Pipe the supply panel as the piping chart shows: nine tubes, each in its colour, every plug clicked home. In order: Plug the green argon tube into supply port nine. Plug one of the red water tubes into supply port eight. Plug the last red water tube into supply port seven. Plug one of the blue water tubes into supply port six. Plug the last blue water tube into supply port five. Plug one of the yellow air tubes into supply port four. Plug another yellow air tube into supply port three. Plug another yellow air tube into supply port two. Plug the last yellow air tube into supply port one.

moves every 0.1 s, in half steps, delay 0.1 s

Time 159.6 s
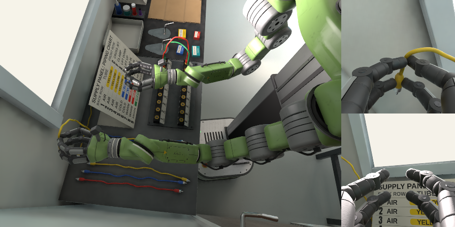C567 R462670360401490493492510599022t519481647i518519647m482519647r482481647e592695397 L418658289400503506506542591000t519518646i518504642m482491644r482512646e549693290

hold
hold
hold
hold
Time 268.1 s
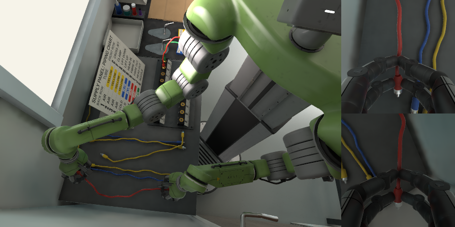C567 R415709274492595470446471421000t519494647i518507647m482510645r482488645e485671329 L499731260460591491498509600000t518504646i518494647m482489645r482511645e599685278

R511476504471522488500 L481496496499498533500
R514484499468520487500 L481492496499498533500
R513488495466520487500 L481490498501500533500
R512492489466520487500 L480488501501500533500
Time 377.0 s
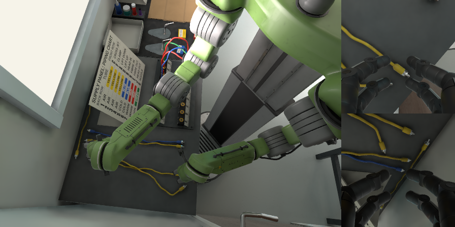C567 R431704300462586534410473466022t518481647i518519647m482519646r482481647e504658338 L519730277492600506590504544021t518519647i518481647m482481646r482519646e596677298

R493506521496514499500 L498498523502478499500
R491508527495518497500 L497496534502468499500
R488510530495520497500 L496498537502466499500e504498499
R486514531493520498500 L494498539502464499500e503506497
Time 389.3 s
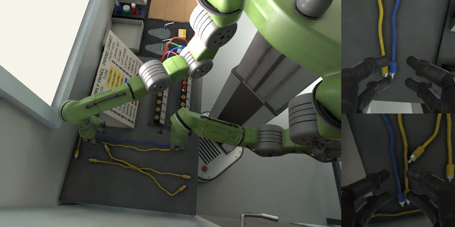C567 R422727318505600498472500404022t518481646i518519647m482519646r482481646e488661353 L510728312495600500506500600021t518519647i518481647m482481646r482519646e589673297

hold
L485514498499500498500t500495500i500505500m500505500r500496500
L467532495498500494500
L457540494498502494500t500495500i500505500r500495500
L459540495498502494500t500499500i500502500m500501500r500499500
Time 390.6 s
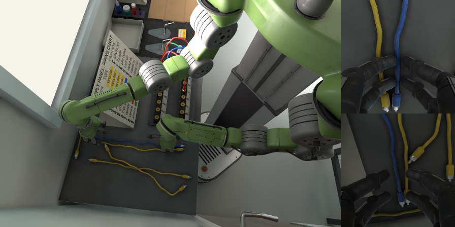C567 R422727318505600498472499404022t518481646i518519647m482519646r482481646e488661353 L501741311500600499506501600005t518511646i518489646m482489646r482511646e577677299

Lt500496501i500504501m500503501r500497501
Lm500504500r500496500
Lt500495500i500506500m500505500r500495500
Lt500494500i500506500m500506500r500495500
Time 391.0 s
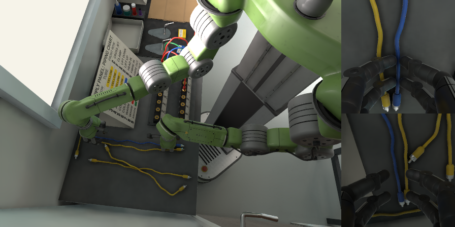C567 R422727318505600498472500404022t518481646i518519647m482519646r482481646e488661353 L501740311500600499506501600001t518508647i518491647m482490647r482510647e577677299

Lt500494499i500507499r500494499
Lt500493499i500508499m500507499r500493499
Lt500497498i500504498m500508498r500492498
Lt500495498i500505498m500504498r500496498
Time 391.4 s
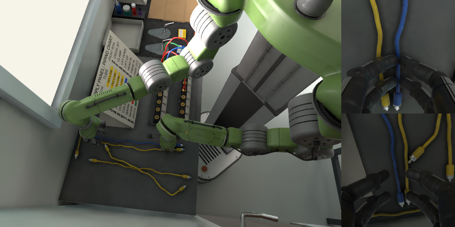C567 R422727318505600498472500404022t518481646i518519647m482519646r482481646e488661353 L501740311499600499506501600000t518507648i518492648m482492648r482509648e577676299

Lt500482491i500524487m500524488r500477488
Lt500470481i500541472m500540472r500460473
Lt500462472i500550457m500549458r500451458
L506508500
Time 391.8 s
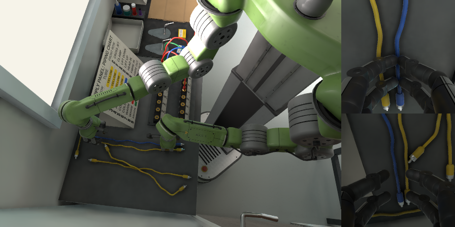C567 R422727318505600498472500404022t518481646i518519647m482519646r482481646e488661353 L501740311500600499506501600000t518504647i518493648m482493648r482508648e577676299

L511506501
L516504506
L526500509r500454459
L533498516500498500500
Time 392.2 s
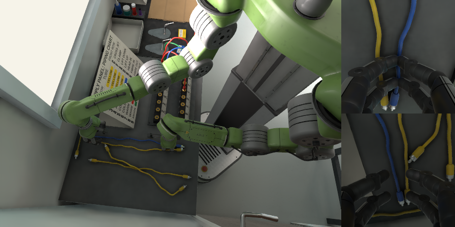C567 R422727318505600498472500404022t518481646i518519647m482519646r482481646e488661353 L502740311499600499506501600000t518504647i518494647m482494647r482506647e578676299

L538498516500496500500
L535498515
L530498512
L524498510501498498500t500465474i500548459m500546460r500454461
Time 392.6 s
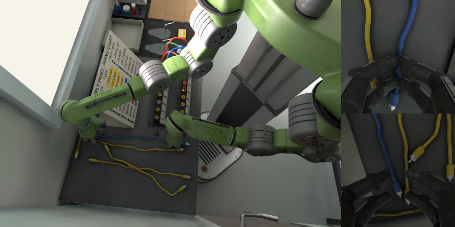C567 R422727318505600498472500404022t518481646i518519647m482519646r482481646e488661353 L509740314499600499505501600000t518504647i518494648m482494647r482506647e584676298

L514500506t500475482i500537472m500536473r500465473
L507500502500500500500t500497495i500511492m500510492r500490492
Lt500513499i500490499m500489499r500510499
Lt500515500i500486499m500486499r500513499
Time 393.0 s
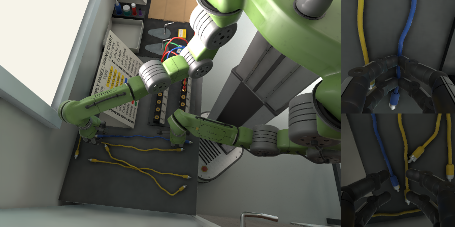C567 R422727318505600498472500404022t518481646i518519647m482519646r482481646e488661353 L511740316500600500504500600000t518505647i518494647m482494647r482507647e587676298

Lt500515501i500483501m500485501r500514501
Lt500506501i500491501m500492501r500508501
Li500498500m500498500r500502500
L502498499t500498500i500501500m500501500r500499500
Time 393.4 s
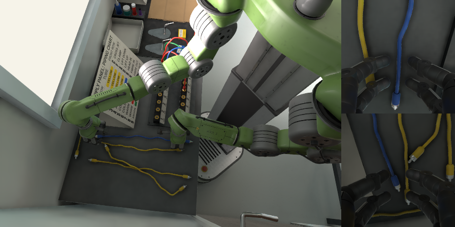C567 R422727318505600498472500404022t518481646i518519647m482519646r482481646e488661353 L512740316500600499504501600025t518521647i518480646m482480646r482520646e587676298

L504486501
L510474499
L516466500
L523464500501500502500
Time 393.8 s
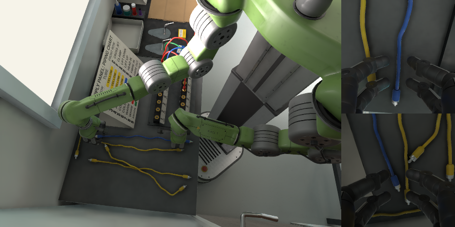C567 R422727318505600498472500404022t518481646i518519647m482519646r482481646e488661353 L512737316499600499504501600023t518519647i518481646m482480646r482519646e587675298

L529464498499500504500
L532468497500500506500
L531474498
L525480499501500502500
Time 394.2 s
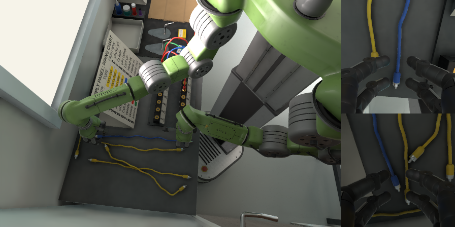C567 R422727318505600498472500404022t518481646i518519647m482519646r482481646e488661353 L517730316496600499504501600022t518519647i518481646m482481646r482519646e594672296

L515490500501500502500
hold
hold
hold
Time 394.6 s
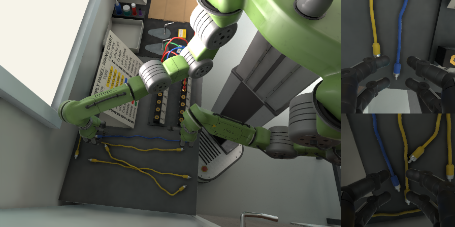C567 R422727318505600498472500404022t518481646i518519647m482519646r482481646e488661353 L520727315494600500504500600022t518519647i518481646m482481646r482519646e598670295

R504514507500484500500t500502500i500498500m500498500r500503500 L502514501500502500500
R506530513500470500500t500503499i500494498m500495499r500505499 L502530499500506500500
R506540515500464500500t500510497i500484494m500485495r500515495 L504540499499508498500
R506540515502464499500t500502499i500497499m500498499r500503499 L502538499500508500500
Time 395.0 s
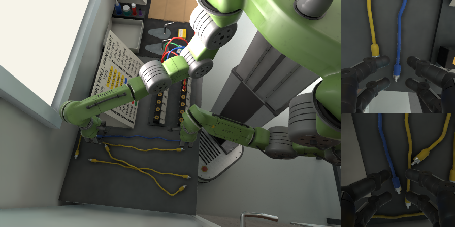C567 R423730319506600499483500402018t518483646i518517647m482517646r482483646e489663354 L520731315495600500506500600022t518519647i518481646m482481646r482519646e598672295

R505538511502474499500t500507498i500490497m500490497r500510497 L502536501500506500500
R504534505500486500500t500496502i500508503m500507503r500493503 L502534501
R503526503t500496502 L502528501
R502520501 L502520499
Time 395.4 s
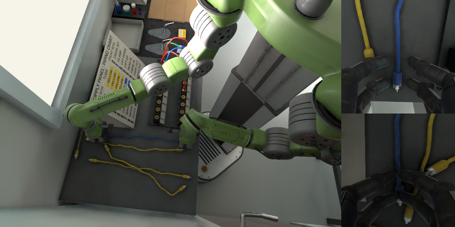C567 R423739322507600500502500400003t518489645i518508644m482509644r482491644e489667354 L520739315496600500510500599022t518519647i518481646m482481646r482519646e598675295

R502512501m500505501r500495501 L502510499
Rm500504501
R502508499500500500500t500505500i500496500m500498501r500503501 Lt500495500i500504500m500504501r500496501
Rr500502501
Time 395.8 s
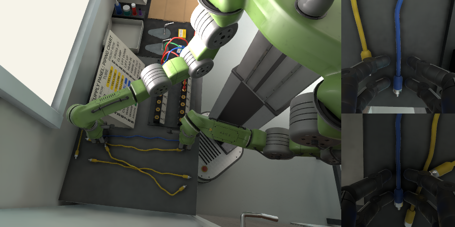C567 R423740322506600500502500400016t518484647i518516646m482515645r482486645e489668354 L520740315495600500510500599022t518519647i518481646m482481646r482519646e597675295

Rt500505500 Lt500495500i500505500
R502508501t500505500i500496500m500501500r500499500 Lt500495500i500505500m500505500r500495500
Rt500505500i500496500m500502500r500499500 Lt500495500i500505500m500506500r500495500
Rt500505500i500496500 Lt500495500i500505500r500495500
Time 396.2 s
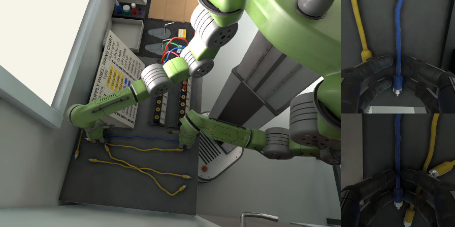C567 R423740322505600500502500400006t518490647i518512646m482514646r482486646e489669354 L520740315495600500510500599011t518513647i518486646m482483647r482516647e597675295

Rt500505500i500496500r500498501 Lt500495500i500505500m500505500r500495500
Rt500506500i500495500 Lt500495500i500505500m500500499r500501500
Rt500506499i500494499m500502501 Lt500495500i500505500m500500499r500501500
Rt500503499i500493499 Lt500494500i500506500
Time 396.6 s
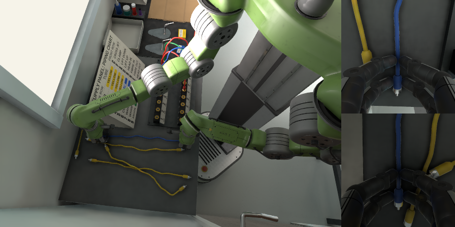C567 R423740322505600500502500400001t518493648i518510647m482514646r482486646e489669354 L520740315495600500510500599001t518508647i518490647m482486647r482513647e597675295

Rt500510495i500488494m500492497r500508497 Lt500493499i500507499m500499500
Rt500523487i500469482m500473487r500527487 Lt500497499i500503499
Rt500534476i500456465m500459472r500541472 Lt500483491i500523488m500519492r500481492
Rt500536473i500452460m500457468r500543468 Lt500471481i500539473m500537479r500464478
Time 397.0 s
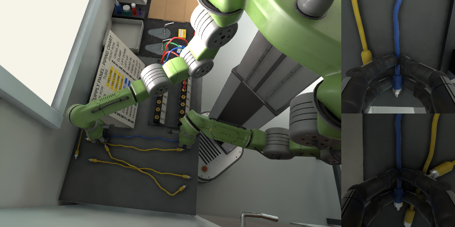C567 R423740322506600500502500400000t518494647i518509647m482513645r482488645e489669354 L520740315495600500510500599000t518506648i518491648m482485646r482513646e598675295

Lt500463472i500549458m500546466r500454465
Ri500453461r500541469 Lr500456466
Lt500466474i500547460m500544467
hold
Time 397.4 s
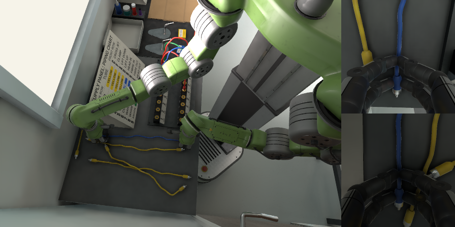C567 R423741322506600500502500400000t518495647i518509647m482512645r482490644e488668354 L520741315495600500510500599000t518503646i518493647m482488645r482510645e598675295

hold
hold
Re500492500
R504500501 L504500499
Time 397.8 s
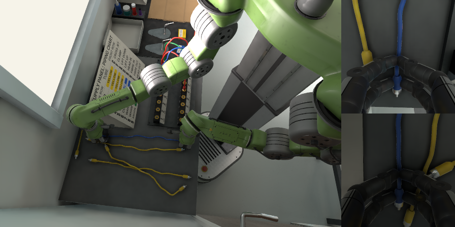C567 R423741322506600500502500400000t518495647i518509647m482512645r482490644e489668354 L520741315495600500510500599000t518503646i518493647m482488645r482510645e598675295

R504492501 L502492499
R502478499 L502478501
R502464499 L502466501
R504460501 L504462501
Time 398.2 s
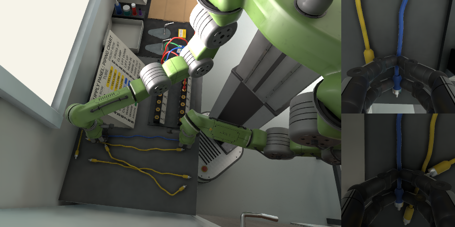C567 R423738322506600500502500400000t518495647i518509647m482512645r482490644e489667354 L520738315495600500510500600000t518503646i518493647m482488645r482510645e598674295

R504462501 L504464499
R500476500 L502476499
R500490500
hold
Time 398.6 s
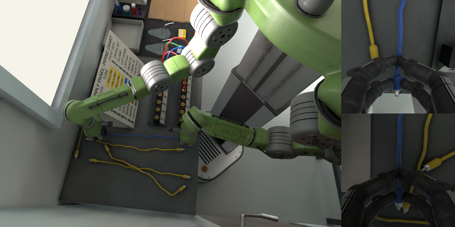C567 R423732322506600500502500400000t518495647i518509647m482512645r482490644e489664355 L521732315495600500510500599000t518503646i518493647m482488645r482510645e598671295

hold
L502500501
hold
hold
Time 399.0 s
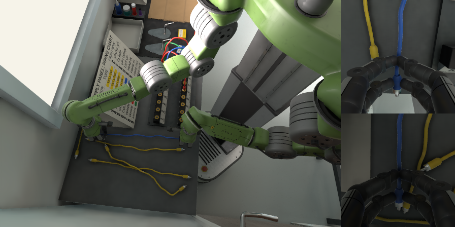C567 R423732322506600500502500400000t518495647i518509647m482512645r482490644e489664355 L520732315495600500510500599000t518503646i518493647m482488645r482510645e598671295

L502500501
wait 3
R506492469495510504500 L493498475501500504500
R508484440488520508500 L485498448503500510500
R510476424481526507500 L480496431504498513500
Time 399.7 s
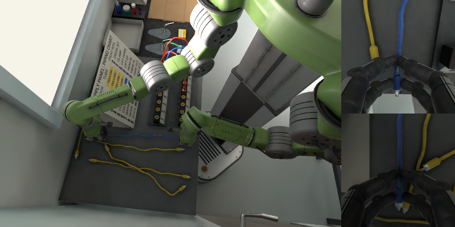C567 R424732320505600499499499400000t518495647i518509647m482512645r482490644e490664354 L520732314495600500510500599000t518503646i518493647m482488645r482510645e598671295

R512472424478528504500 L483496424504498515500
R509472435477530500500 L480496422502498516500
R502472448475530499500 L483496424500498516500
R499472459474530495500 L480494429501498518500
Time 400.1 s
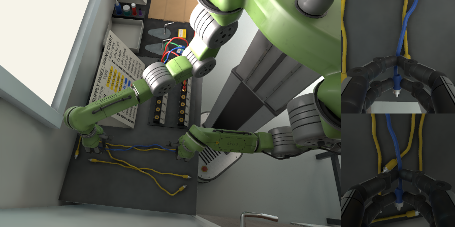C567 R425726304500599484480485403000t518495647i518509647m482512645r482490644e492662352 L515731298485599504509498600000t518503646i518493647m482488645r482510645e602673296

R500472463475530492500 L481494433502498520500
R500472465476530490500 L480490435502498520500
R501472466476528488500 L481488439502498520500
R501472466475528486500 L480486443500496521500
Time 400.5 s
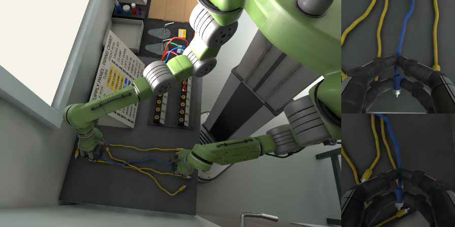C567 R425721295500594467458470414000t519495647i518509647m482512645r482490644e493661353 L511730284471596505508497600000t518503646i518493647m482488645r482510645e603675299

R501472466475528486500 L479484448500496523500
R501472466475526486500 L478480452499498525500
R501470466475526486500 L476478459499498525500
R501470466473526485500 L476478465499496525500
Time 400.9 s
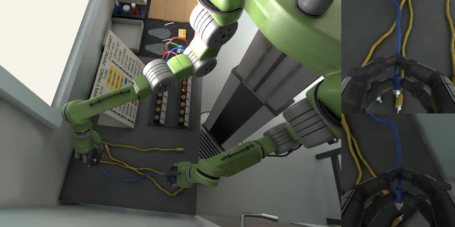C567 R425715287501587451439462431000t519496647i518509647m482512645r482490644e492660354 L505727272456590506507497600000t518503646i518493647m482488645r482510645e603677301

R501470466473524485500 L473478470499496525500
R498470465473524485500 L469476478497496528500
R496470464473524487500t500532476 L466476483498496530500
R498472465473524487500 L463478487500496529500
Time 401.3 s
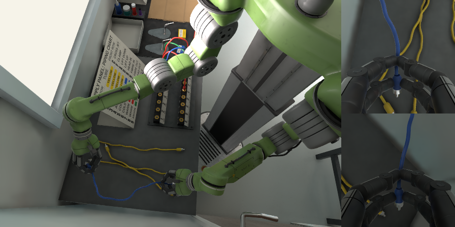C567 R424708279500577436423458451000t519498645i518508647m482512645r482490644e493660355 L499722266440580504505499600000t518503646i518493647m482488645r482510645e602680302

R503474466474526489500 L460480492500498529500
R507476467474528489500 L460480497499498532500
R510480470473528491500 L463482500501498533500
R514486477473528493500 L463486502503500532500
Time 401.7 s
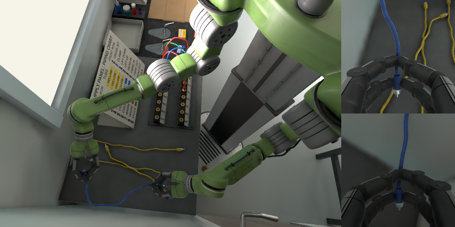C567 R424703271493564424412459474000t519499645i518509647m482512645r482490644e497663356 L490717264425566502503500600000t518503646i518493647m482488645r482510645e603682302

R519494486473528493500 L466490505503500532500
R523498493474528495500 L471494506503500532500
R527502501472528497500 L473496508505500532500
R531504508472528497500 L477498507504500530500
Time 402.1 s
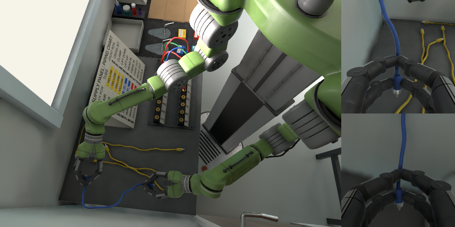C567 R427701267479549416408462501000t519499645i518509647m482512645r482490644e506668360 L482714264412547503503499600000t518503646i518493647m482488645r482510645e603686303

R538504516473528499500 L481500505504500530500
R542504524473528501500 L487500506504500530500
R548502530473528501500 L491498505506500527500
R554498537472528504500 L493498504506500527500
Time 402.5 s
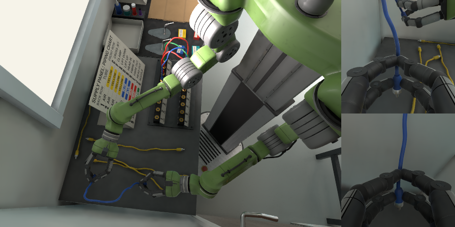C567 R433701270462533414410466527000t519499645i518509647m482512645r482490644e521674367 L477714265404527504503496600000t518503646i518493647m482488645r482510645e603691303

R559496541471526506500 L494496502505500526500
R564496549471526506500 L494496502505500524500
R568492551471526506500i500452460 L494494502505500524500
R576490556471526506500 L492494500504500522500
